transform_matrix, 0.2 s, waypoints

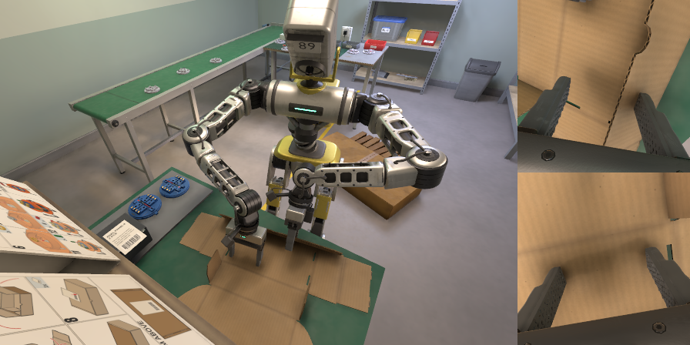R 534 -69 17, 21 -1 -98, -1 -100 1, 80. L 465 60 74, 40 -1 -92, -92 1 -40, 64. Base. Camera 906 131 730, -70 -27 -66, -34 94 -3
right matrix: 0.977 -0.014 0.214 0.534 -0.011 -1.000 -0.012 -0.069 0.214 0.010 -0.977 0.017; gripper: 0.080
left matrix: -0.017 -0.916 0.401 0.465 -1.000 0.013 -0.012 0.060 0.006 -0.401 -0.916 0.074; gripper: 0.064
base: 0.000 0.000 0.000

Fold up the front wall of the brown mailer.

right matrix: 0.977 -0.013 0.212 0.534 -0.009 -1.000 -0.023 -0.070 0.212 0.020 -0.977 0.007
left matrix: -0.026 -0.905 0.424 0.467 -1.000 0.021 -0.016 0.061 0.006 -0.425 -0.905 0.074
